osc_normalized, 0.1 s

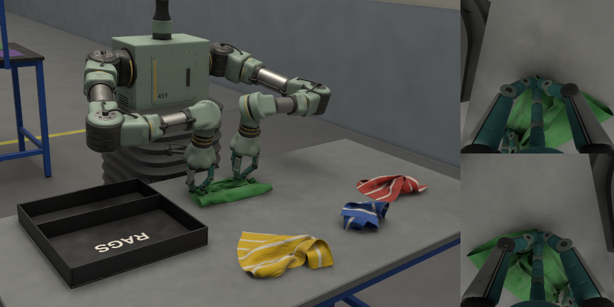R 356 -79 17, -21 0 -98, -49 86 10, 0, tips 0 -7 147, 5 3 148, -9 7 146. L 347 92 17, -21 0 -98, 48 87 -10, 0, tips 0 8 147, 7 -5 149, -4 -3 147. Base. Camera 1580 -873 655, -75 56 -34, 59 81 4

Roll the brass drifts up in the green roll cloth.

[0.000, 0.000, 0.000, 0.000, 0.000, 0.000, 0.57, 0.000, 0.016, -0.014, -0.015, -0.006, -0.028, 0.021, -0.008, -0.021, 0.000, 0.000, 0.000, 0.000, 0.000, 0.000, 0.58, 0.000, -0.040, -0.038, -0.047, 0.025, -0.062, 0.046, 0.027, -0.064, 0.000, 0.000, 0.000]
